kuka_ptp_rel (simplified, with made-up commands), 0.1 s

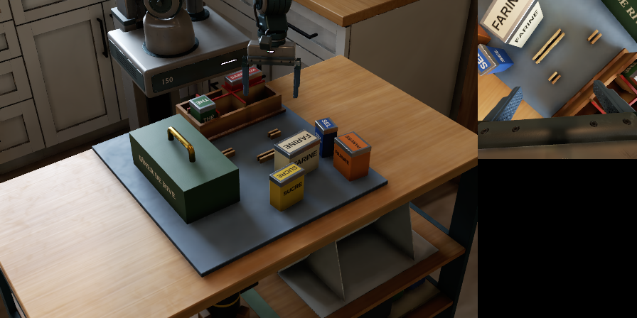R joints -51 27 -48 117 18 37 31, 520 61 145, 17 -13 -98, -60 -80 1, 110. Torso joints 547. Base. Camera 1726 -684 1015, -70 38 -60, 49 87 -3

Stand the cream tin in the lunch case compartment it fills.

PTP_REL {A1 3.67, A2 0.91, A3 2.73, A4 -2.74, A5 0.77, A6 1.67, A7 -4.96}
